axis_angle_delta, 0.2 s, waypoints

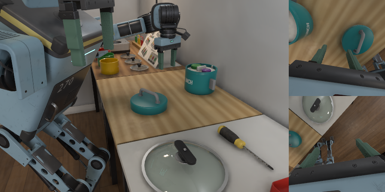R 401 -330 348, 0 0 -100, 0 -100 0, 110. L 456 200 164, 0 0 -100, -61 -79 -1, 60. Base. Camera 593 -690 438, -24 87 -43, 97 26 -2

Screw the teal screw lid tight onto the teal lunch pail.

right position: 0.0 0.0 0.0
left position: -3.1 -4.6 -1.0; rotation: -0.08 0.15 0.99 3.2
